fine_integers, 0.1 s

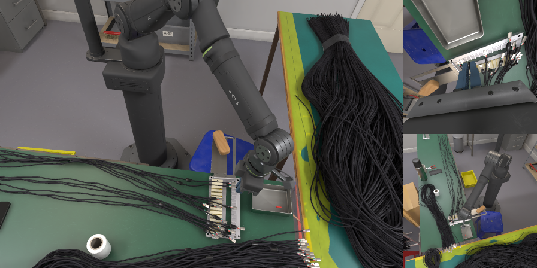R 440 -507 63, -20 1 -98, -8 -100 0, 6. Camera 338 -905 793, -4 62 -78, 99 11 4
43960,-50741,6329,-31176,1235,3124,607

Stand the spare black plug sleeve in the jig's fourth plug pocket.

43265,-50475,5723,-30805,261,6249,510
